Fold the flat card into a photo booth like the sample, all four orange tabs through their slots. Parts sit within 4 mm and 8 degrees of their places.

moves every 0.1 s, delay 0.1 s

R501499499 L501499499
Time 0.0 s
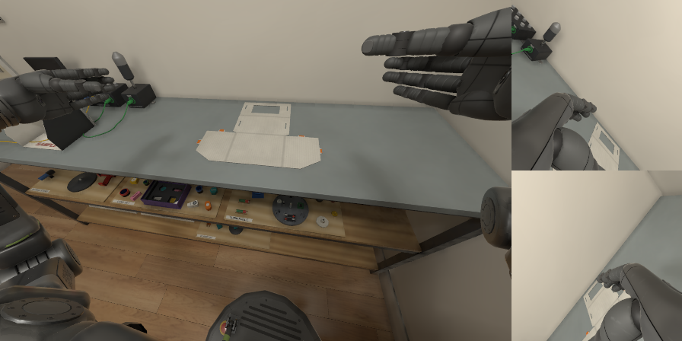C549 R538517308428515568569526568096t515488623i521606624m504606625r487607622l472604602e600564276 L421532340588512546547487413096t515512623i521394624m504394625r487393622l472396602e384597269

R501497498e504495497 L501496498
R500492497e511486490 L501491497e500494499
R500485496501500500500e516477483 L500484497501500500500e500487497
R501479496e517471479 L500479497e501481496
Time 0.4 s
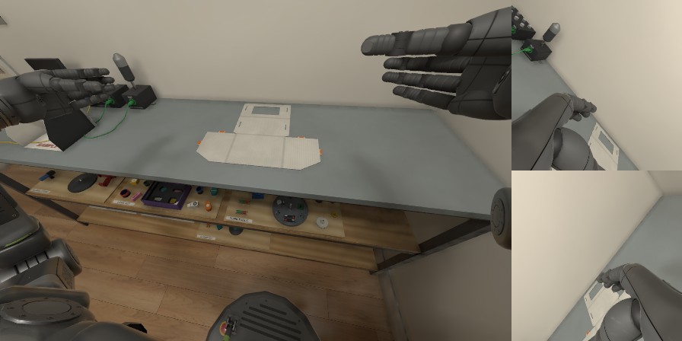C549 R538517309428515568569526568096t515488623i521606624m504606625r487607622l472604602e604561274 L421532341588512546547487413096t515512623i521394624m504394625r487393622l472396602e385597270

R501474497e515468479 L500474497e500476496
R501471498e512465480 L501470498e498471497
R501500498 L502499497e500501500
hold
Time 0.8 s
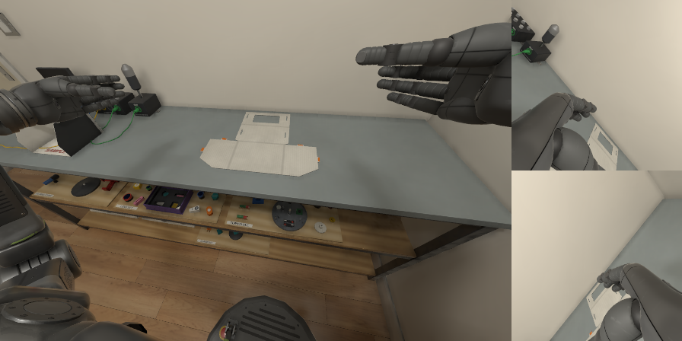C548 R539517311428515568569526568096t515488623i521606624m504606625r487607622l472604602e608561273 L423533345588513546547486413096t515512623i521394624m504394625r487393622l472396602e385597272

hold
L500499499
R501499499
hold
B501505497
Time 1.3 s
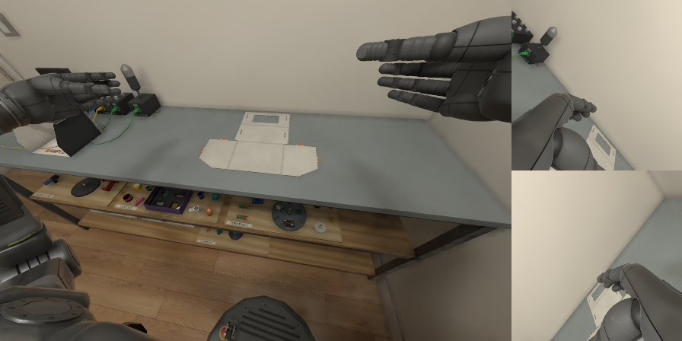C548 R539517311428514568569526568096t515488623i521606624m504606625r487607622l472604602e607560273 L422532344588512546547487413096t515512623i521394624m504394625r487393622l472396602e385598272

B502515490
B504527480
B505538473
B507547467
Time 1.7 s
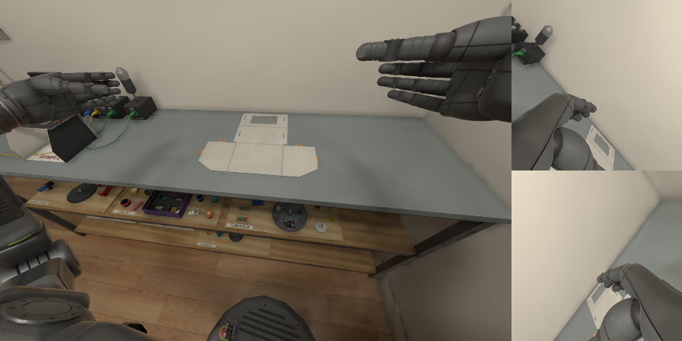C547 R539517311428514568569526568096t515488623i521606624m504606625r487607622l472604602e606560274 L422532344588512546547488413096t515512623i521394624m504394625r487393622l472396602e384598273

B508554462
B510560457
B510562455
B510560456
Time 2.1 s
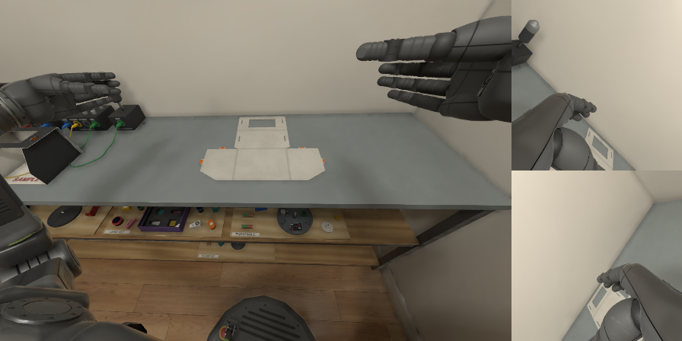C548 R539517311428514568569526568096t515488623i521606624m504606625r487607622l472604602e607560274 L422532344588512546547487413096t515512623i521394624m504394625r487393622l472396602e386598273

B509558457
B508552462
B507547466
B506537473
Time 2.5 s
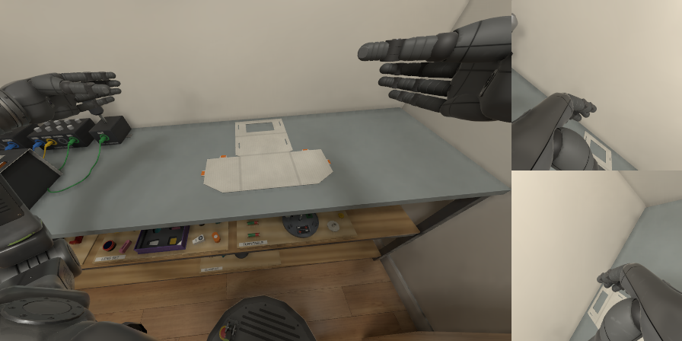C548 R539517311428514568569526568096t515488623i521606624m504606625r487607622l472604602e608560273 L423532344588512546547487413096t515512623i521394624m504394625r487393622l472396602e386598272

B504526481
B502514490
hold
hold
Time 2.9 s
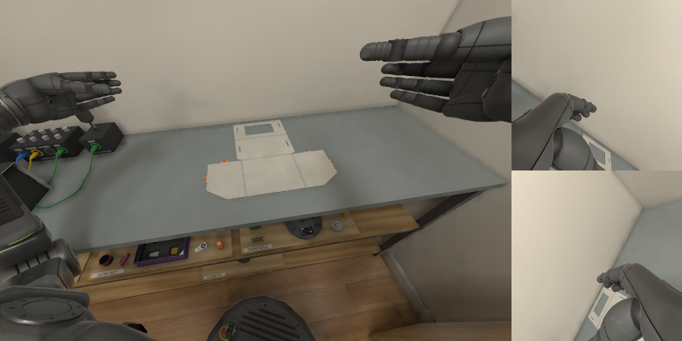C548 R540517311428514568569526568096t515488623i521606624m504606625r487607622l472604602e609561272 L423532343588512546547487413096t515512623i521394624m504394625r487393622l472396602e386597272

hold
hold
hold
hold
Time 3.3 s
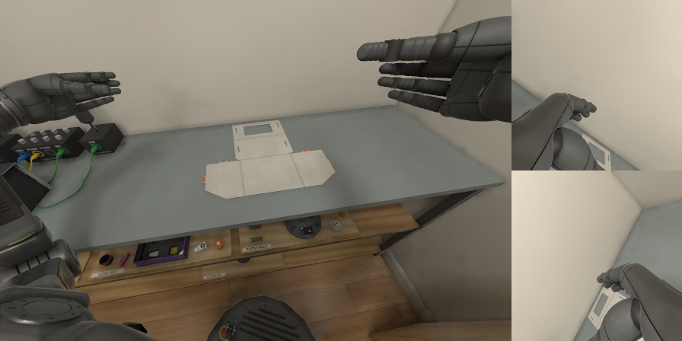C548 R539517311428514568569526568096t515488623i521606624m504606625r487607622l472604602e607560274 L422532344588512546547487413096t515512623i521394624m504394625r487393622l472396602e385598272

hold
hold
R501499498
R500495498e504492495 L500495498e500497499
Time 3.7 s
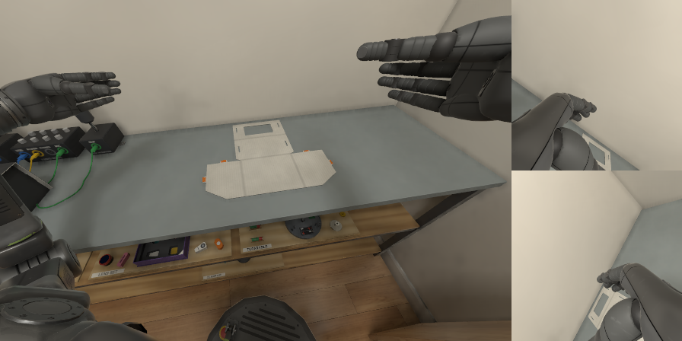C548 R539517311428514568569526568096t515488623i521606624m504606625r487607622l472604602e607560274 L422532344588512546547487413096t515512623i521394624m504394625r487393622l472396602e385598273

R500488498e509482488 L500488498e500491498
R501481497501500500500e513473482 L500480497501500500500e500483497
R501476496e511469481 L501475497e499478497
R501472497e508466483 L501472497e498473498
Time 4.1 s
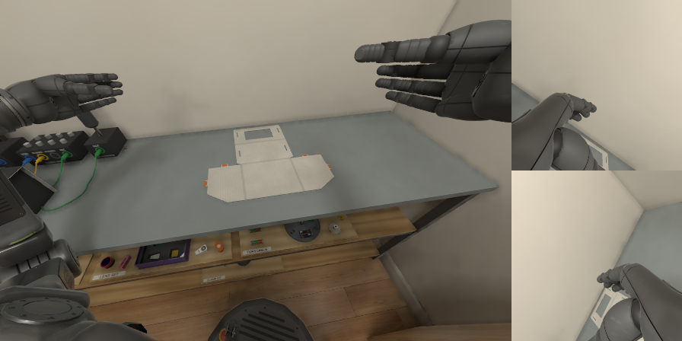C546 R539516314428514568569525568096t515488623i521606624m504606625r487607622l472604602e612557271 L423532346588511546547488412096t515512623i521394624m504394625r487393622l472396602e386598275

R500472498e505468486 L500472499e498472498
R501475499e504472487 L500475500e499475497
R501478500e503476488 L501477500e500477497
R502478500e503476488 L502477499e500477497
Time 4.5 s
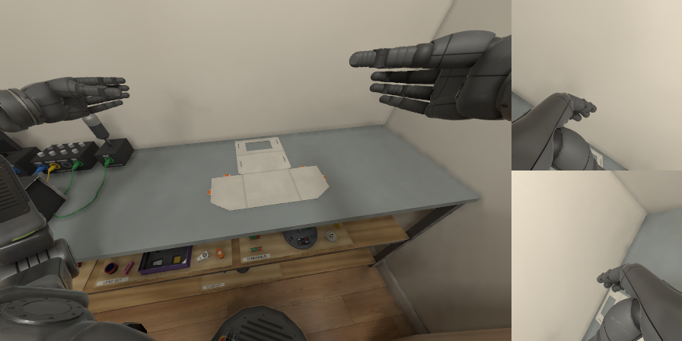C544 R541516318428514568569525568096t515488623i521606624m504606625r487607622l472604602e615555271 L424532351588511546547488412096t515512623i521394624m504394625r487393622l472396602e387598279

R502480500e503477489 L502478499e501478497
R501479500e502477490 L501478500e501478497
R501478500e502476491 L501478500e501477497
R502477500e502475491 L501478500e501477497
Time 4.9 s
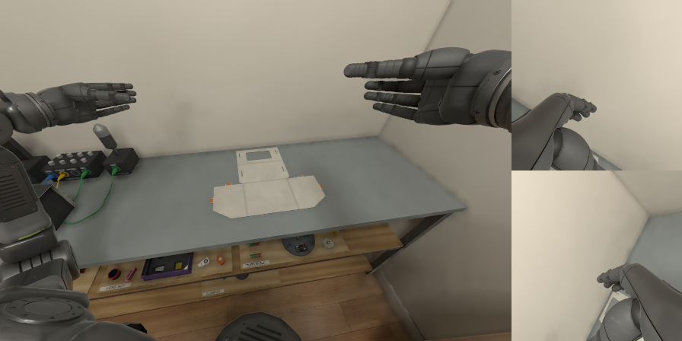C542 R542518322428514568569525568096t515488623i521606624m504606625r487607622l472604602e617556270 L425533355588511546547488412096t515512623i521394624m504394625r487393622l472396602e388598282

R502478500e502476492 L502477500e500477498
R502478500e501476493 L502477500e500477498
R502479500e501477494 L502478500e501478498
R502478500e502476494 L501479501499500500500e501478498
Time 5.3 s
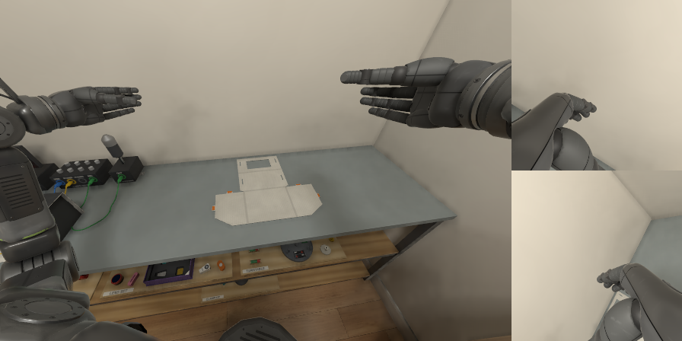C541 R543519325428514568569525568096t515488623i521606624m504606625r487607622l472604602e619556270 L426534358588511546547488412096t515512623i521394624m504394625r487393622l472396602e389599284

R502479500e502475494 L501479501e501478499
R502481501499500500500e502477494 L501480500e502480498
R502487500e503482494 L502486500e504486497
R501494500e502490496
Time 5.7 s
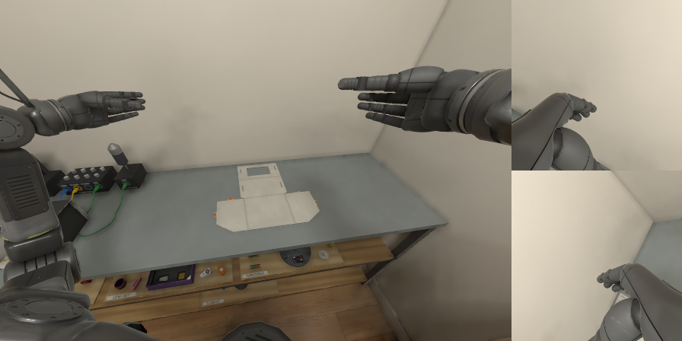C540 R544521328428515568569526568096t515488623i521606624m504606625r487607622l472604602e620557269 L427536361588511545547487412096t515512623i521394624m504394625r487393622l472396602e390601285

hold
hold
hold
hold
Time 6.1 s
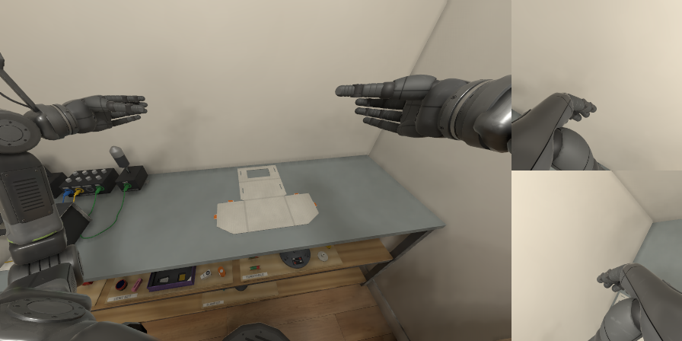C540 R543522328428515568569526568096t515488623i521606624m504606625r487607622l472604602e621557269 L427537361588511545547487412096t515512623i521394624m504394625r487393622l472396602e391601285

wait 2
L501498499i498500500m500512501r500507501l500501500
Li496500500m500543488r500533498l502518507
Li495500500m501559464r502561474l505549500
Lm502545454r502555453l507563475
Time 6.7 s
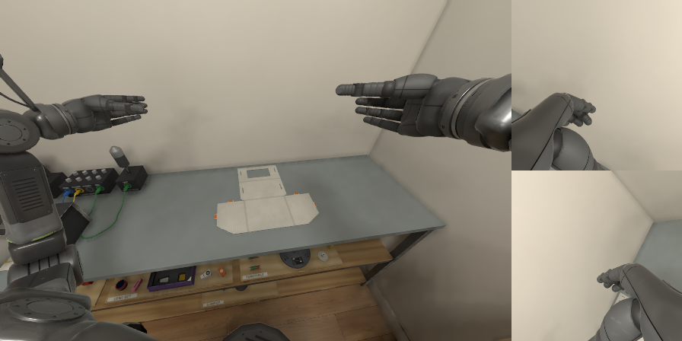C540 R543522328428515568569526568096t515488623i521606624m504606625r487607622l472604602e621557269 L427537361588511545547487412082t515512623i517394624m504436613r486429618l473416609e391601285

Li498500500m502521465r504532452l506545452
Lr502506471l504517460
Lm501502493r500501491l500499481
Lm500500495r500500498l500498495
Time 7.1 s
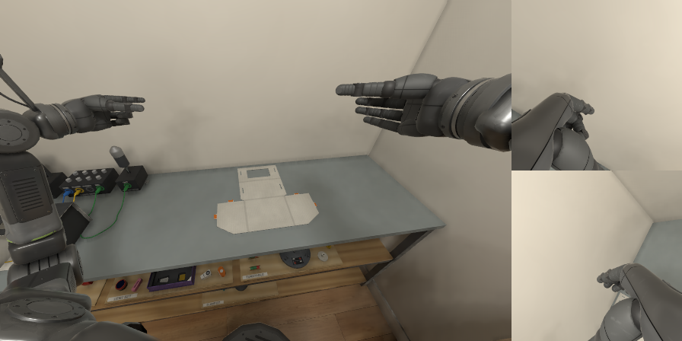C540 R543522328428515568569526568096t515488623i521606624m504606625r487607622l472604602e621557269 L427537361588511545547487412071t515512623i516395624m506457578r490459570l478461563e391601285

Rm500499500 Lr500501496l500500497
Ri498500500m500488501r500494501l500499500 Lr500500496
Ri496500500m500457488r500467498l502482507 Lr500500498
Ri495500500m501442464r502438474l505451500 Lr500500499
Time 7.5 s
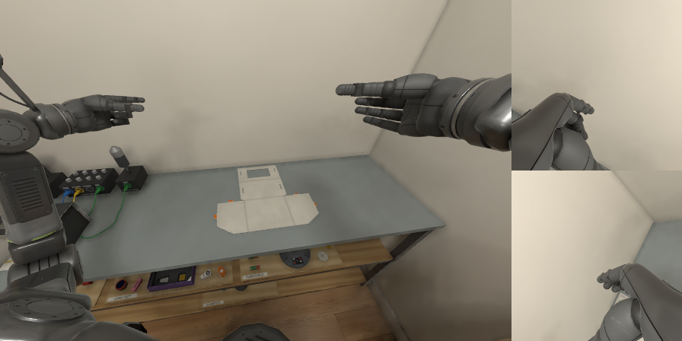C540 R543522328428515568569526568095t515488623i519606624m504590625r487596623l472600604e620557269 L427537361588511545547487412072t515512623i516395624m506456574r490460567l478461560e391601285

Rm502455454r502444453l507437475
Ri498500500m502479465r503468451l505455455
Rm501495485r502493471l503483458
Rm501498493r500499490l500499479
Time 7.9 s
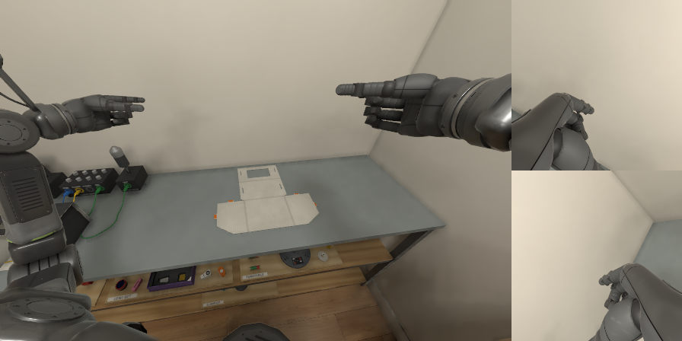C540 R543522328428515568569526568072t515488623i516605624m506544579r490540572l478538567e621557269 L427537361588511545547487412072t515512623i516395624m506456574r490460566l478461560e391601285

Rm500500495l501500496
Rt500505501i500495501r500500496l501501497 L503503499499499503500t500495501i500504501
Rt500510501i500490501 L506513499496496508500t500490501i500510501
Rt500512501i500489501l500501498 L511526500492494513500t500489501i500511501
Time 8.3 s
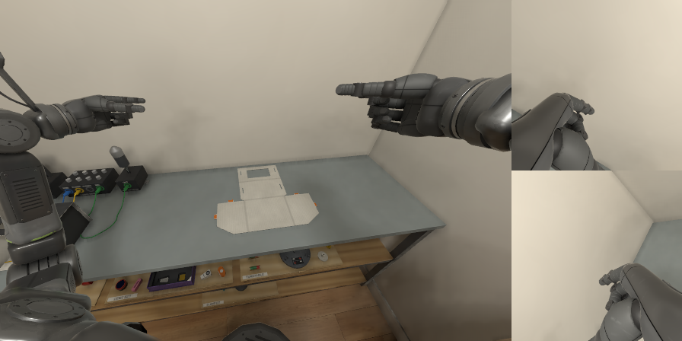C540 R543522328428515568569526568064t515493624i516600625m506544574r490540567l479539560e621557269 L428540361587516547549488414064t515507624i516399625m506456574r490460566l478461560e390601284

Rt500511500i499487496 L515536500488493518500t500489500i499513497
Rt500511494i499487488 L517542501486494521500t500489495i499513489
Rt500512487i501486483 L517545502486496521500t500488488i501514483
Rt500512484i501489487 L517546502487499520500t500488483i501511486
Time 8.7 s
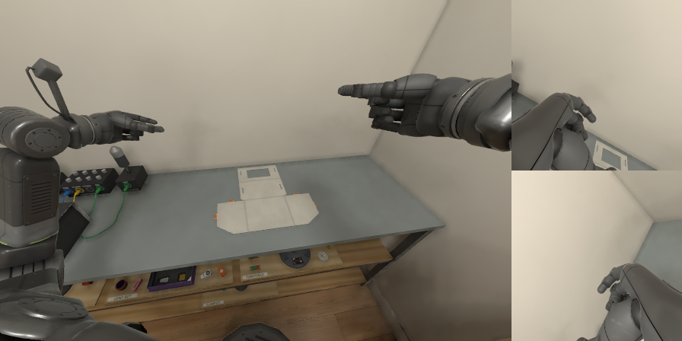C540 R543522328428515568569526568039t515508619i515581614m506544574r490540566l479539560e620557269 L433557362575546548559487420039t516492620i515419615m506456574r490460566l478461560e385596281

Rt501509487i501497493 L517547502488502520500t501491487i501503493
Ri500497498 L517546502489504519500t500495493i500503498
Rt500504497 L517546503490506518500t500497497
Rt500505499i500497500 L517546502491507518500i501504499
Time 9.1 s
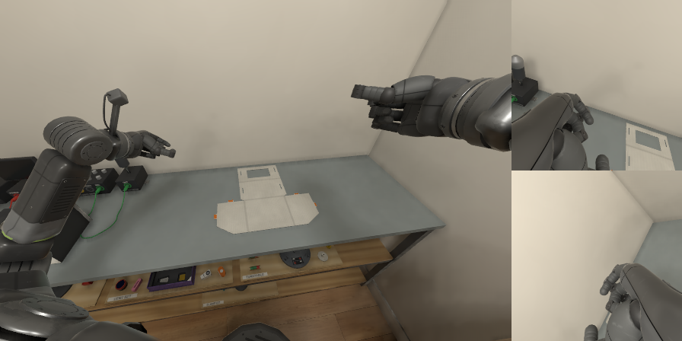C540 R543522328428515568569526568027t516518607i516576607m506544574r490540566l479539560e620557269 L439577362562570536558491419027t516483607i516424608m506456574r490460566l478461560e381591280

Rt500501500i500499500 L518547502491509518500t500493499i501508498m500500498r500500498l501499498
Rt500503499i500497499m500500499l500500499 L518547502492510518500t500498500i500501500m500501500r500500499l501500500
Rt500499500i500500501m500499500l501500500 L517547502494511518500m500500501
Ri500501500m500499500l501500500 L517548502495512518500i499496501m500500501r500500501l500500501
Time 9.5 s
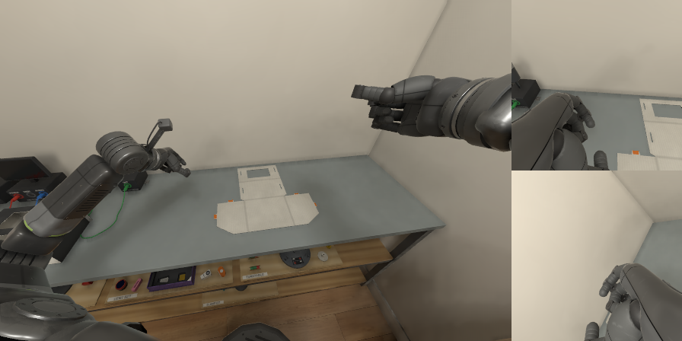C540 R543522328428515568569526567023t516521606i517573607m506544574r490540566l479539559e620557269 L445597363545587520549495413022t516479606i517427607m506457574r490460565l479461560e382588283

L518547502495512518500
L518547502496513518500t500501500i500499500
Rm500501500 L518547501497513518500
L518548500497513518500
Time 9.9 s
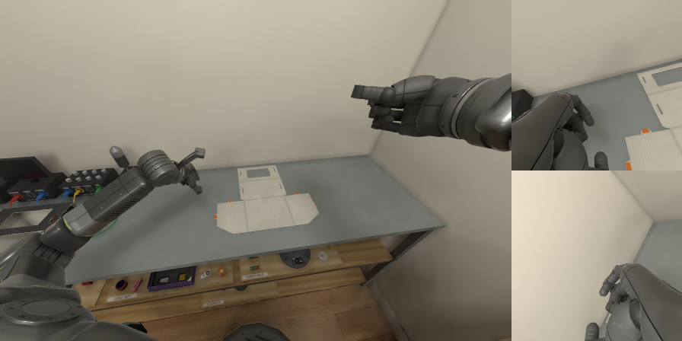C540 R543522328428515568569526567025t516519606i516575607m506543574r490540566l479539559e620557269 L450617363525596509533500406024t516481606i516425607m506457574r490460566l479461560e387594288

L519549500498513519500
L517544500498512517500
R501499499 L514534500499509514500
L509522500500506509500
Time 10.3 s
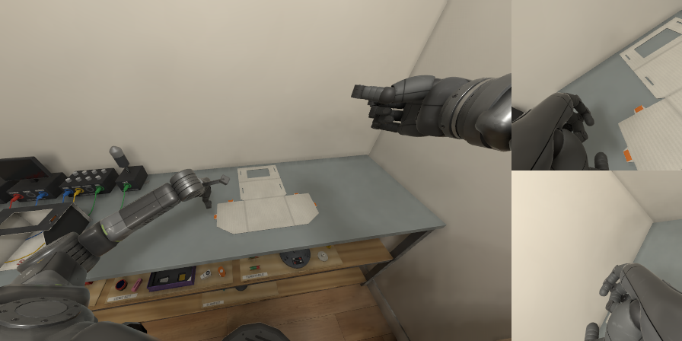C540 R543522328428515568569526567025t516519606i516575607m506544574r490540566l479539559e620557269 L456635363503600503517503402025t516481606i516425607m506457574r490460566l479461560e395601292

L504511499500503504500
L501502499500501501500
hold
hold
hold
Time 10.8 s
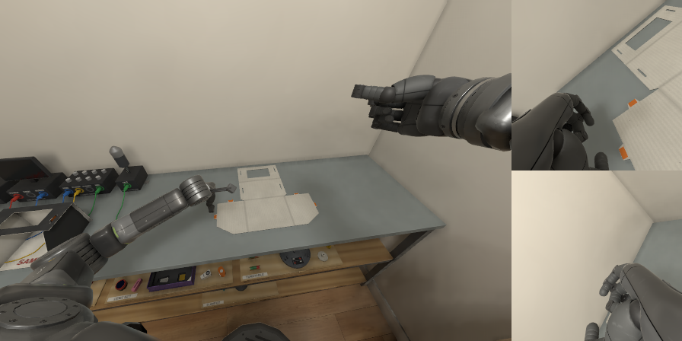C540 R543522328428515568569526568025t516519606i516575607m506544574r490540566l479539559e620557269 L457638363499600503515503401025t516481606i516425607m506457574r490460566l479461560e397602292

hold
R501499498 L500498499
hold
R501498498
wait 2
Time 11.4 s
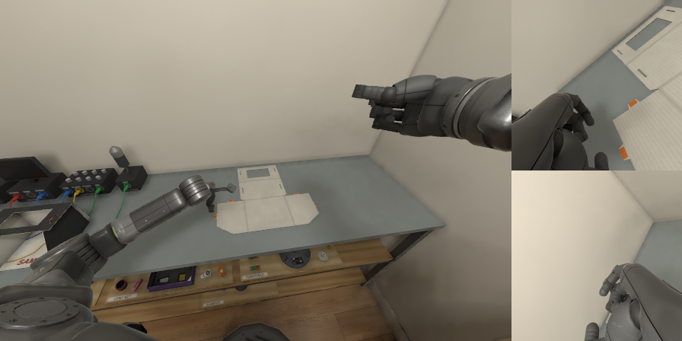C540 R544521328428515568569526568025t516519606i516575607m506544574r490540566l479539559e620557269 L457637363499600503515503401025t516481606i516425607m506457574r490460566l479461560e396602292

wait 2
R498501499499499501500
R495503500498497502500 L501498499
R490505501496494504500e500504501
R486507501494491505500e499503501
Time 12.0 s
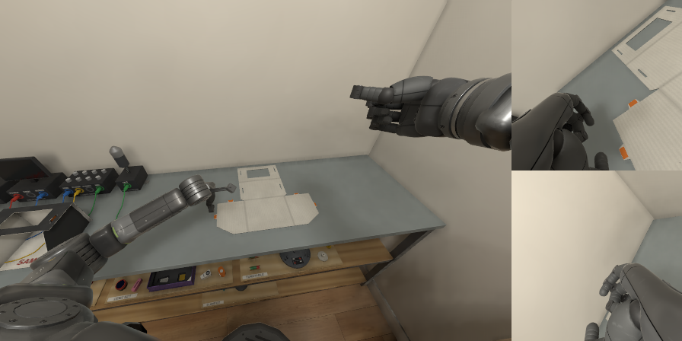C540 R541522328425514565566530569025t516519606i516575607m506544574r490540566l479539559e620557269 L457637363499600503515503401025t516481606i516425607m506457574r490460566l479461560e397602292

R481509501492489507500e499504502
R477509500490487510500e497506504 L500499499
R474510499488485513500e495508505
R471508497486482516500e495510505
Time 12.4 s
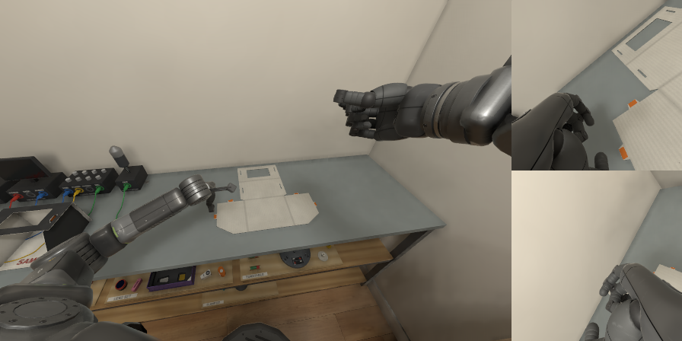C540 R532526328414511549548547574025t516519606i516575607m506544574r490540566l479539559e619559271 L457637363499600503515503401025t516481606i516425607m506457574r490460566l479461560e396602292

R470506496484481519500e495511505
R470501494483481522500e495511505
R470497493481480526500e493514506
R473490493479480530500e492513506
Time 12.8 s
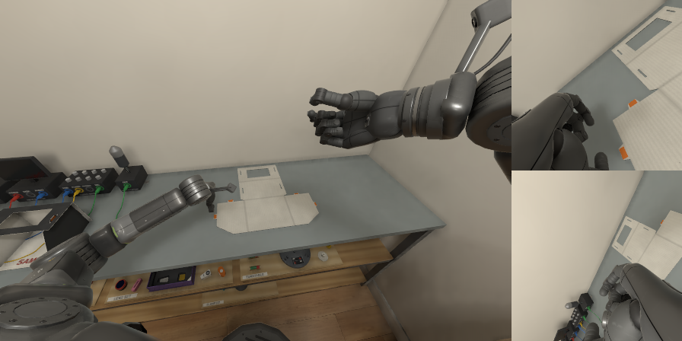C540 R519526325403492524511573568025t516519606i516575607m506544574r490540566l479539559e616564273 L457637363499600503515503401025t516481606i516425607m506457574r490460566l479461560e396602292

R478483496478482533500e492515506
R485477501476484536500e491516506
R493472508474486540500e491518505
R503469517472488542500e490518505
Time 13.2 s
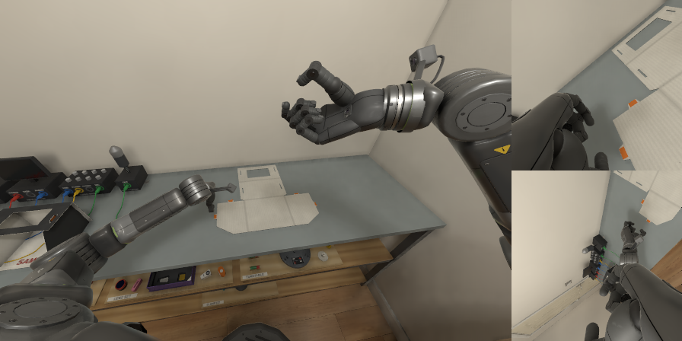C540 R513517325414451512458583538025t516519606i516575607m506544574r490540566l479539559e613570275 L457637363499600503515503401025t516481606i516425607m506457574r490460566l479461560e397602292

R514469528470491544500e489520505
R524473539468494545500e489520504
R533482551466497546500e489520503
R541494561464500546500e488521503
